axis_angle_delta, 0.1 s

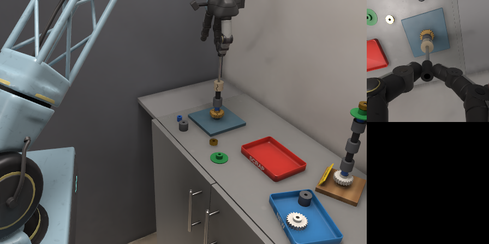R 620 604 1082, 0 1 -100, 0 100 1, 12, tips 0 -20 175, 30 102 174, 0 15 178, -30 101 174. Camera 276 -498 1514, 17 83 -53, 98 -20 1

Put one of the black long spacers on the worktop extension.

position: -0.4 0.4 2.6; rotation: -0.36 -0.27 -0.89 1.1; gripper: 0.0; thumb: 0.0 0.6 -0.2; index: 0.0 0.6 -0.4; middle: 0.0 -1.2 -0.4; ring: 0.0 -0.3 0.2
